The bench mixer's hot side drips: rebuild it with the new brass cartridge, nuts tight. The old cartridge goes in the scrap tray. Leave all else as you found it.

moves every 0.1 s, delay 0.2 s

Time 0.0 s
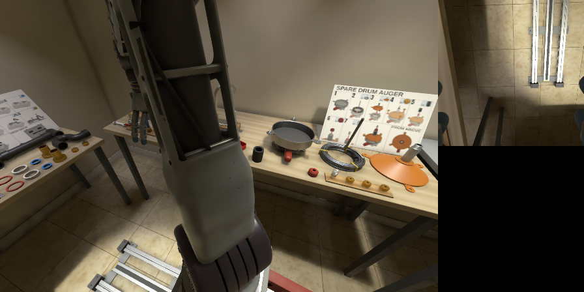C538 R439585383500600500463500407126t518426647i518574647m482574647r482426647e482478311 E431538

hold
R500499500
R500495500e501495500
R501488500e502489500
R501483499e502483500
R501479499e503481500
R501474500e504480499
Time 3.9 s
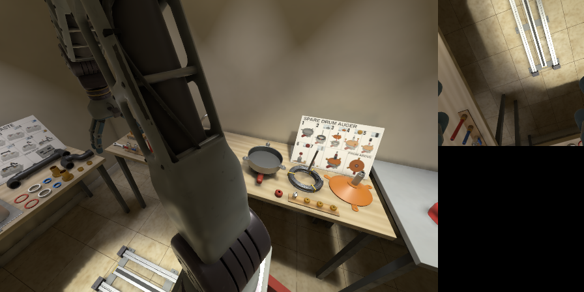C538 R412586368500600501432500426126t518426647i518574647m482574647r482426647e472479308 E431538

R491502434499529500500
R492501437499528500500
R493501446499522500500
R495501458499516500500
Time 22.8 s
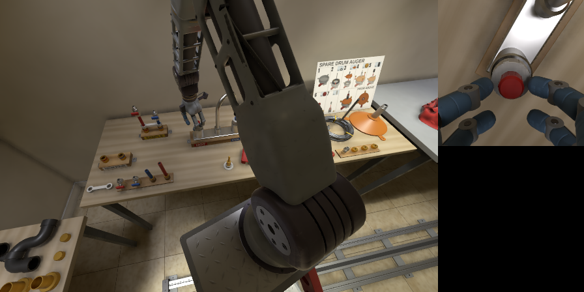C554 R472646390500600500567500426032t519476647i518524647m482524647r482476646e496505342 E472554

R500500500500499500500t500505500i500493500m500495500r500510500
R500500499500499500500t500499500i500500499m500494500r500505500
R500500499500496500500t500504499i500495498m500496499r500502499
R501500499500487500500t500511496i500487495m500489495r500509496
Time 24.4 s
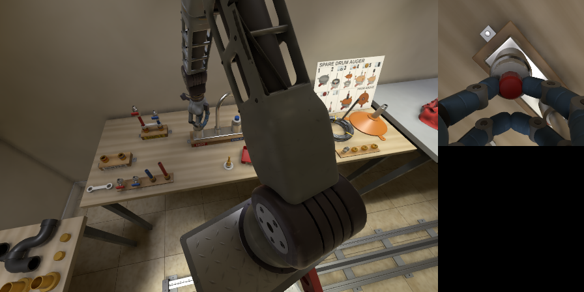C554 R479646391500600500542500591018t519484647i518517646m482505642r482494643e500504343 E472554

R499499510500441500500
R496499509500441500500
R495500508500441500500
R493500507500440500500
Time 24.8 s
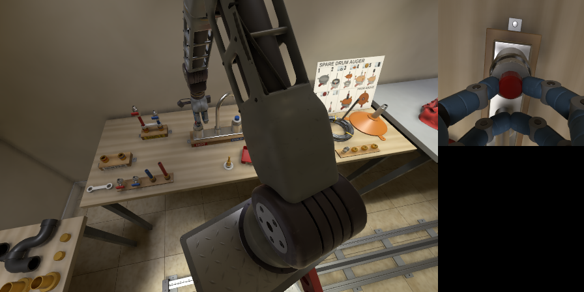C554 R479646395500600500459500591018t519483647i518517646m482505642r482494643e501505345 E472554

R492499506500440500500
R491499503500441500500
R491499502500441500500
R491499500500441500500
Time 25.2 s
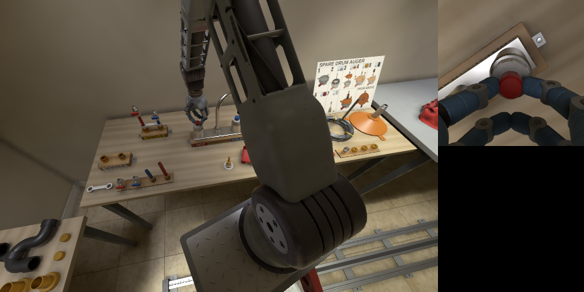C554 R477646398500600500404500528018t519483647i518517646m482505642r482494643e500507346 E472554

R491500498500441500500
R492500495500441500500
R493499494500442500500
R495499494500450500500
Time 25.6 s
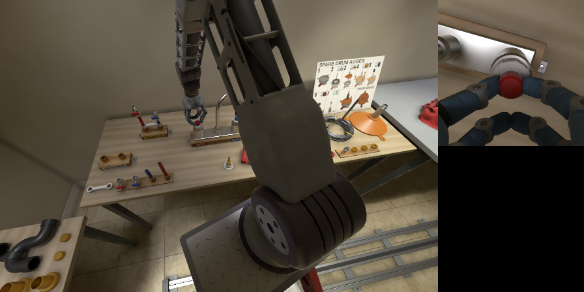C554 R473646397500600500416500446018t519484647i518517646m482505642r482494643e497508345 E472554

R497500495500461500500
R498499497500478500500
R499499499499492500500
Ri501478491
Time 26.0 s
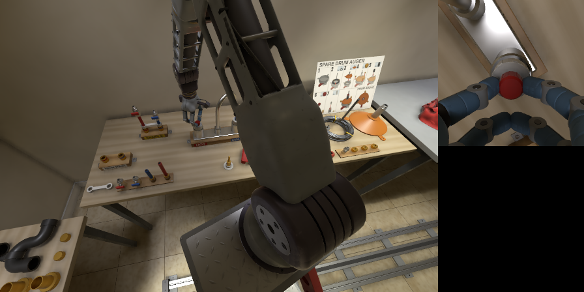C554 R471646395500600500467500406018t519484647i518517646m482505642r482494643e496507344 E472554

R500500500500500500500
hold
hold
Rt499513495i501483494m500492497r500508497
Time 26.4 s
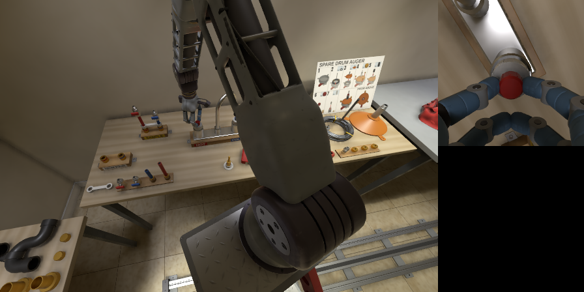C554 R471646395500600500470500405018t519484647i518517646m482505642r482494643e496507344 E472554

R500499500500501500500t500504498i500494498m500497499r500503499
Rt500499500i500501500m500501500r500499500
R500500500500501500500
R500500500500501500500
R500500500500503500500t500499500i500501500m500501500r500499500
